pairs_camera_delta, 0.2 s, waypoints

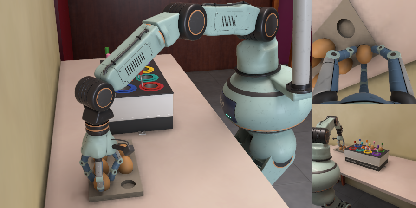R -146 203 1052, 1 91 42, -83 24 -51, 39, tips 0 -27 147, 24 14 148, -24 14 148. Base. Camera 655, -1 -91 -41

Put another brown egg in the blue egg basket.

position x=+0 y=-10 z=-4 grip=-16 thumb thumb_x=+0 thumb_y=+7 thumb_z=-3 index index_x=-10 index_y=-6 index_z=-4 middle middle_x=+9 middle_y=-5 middle_z=-4 | base forward=+0 left=+0 turn_left=+0.0
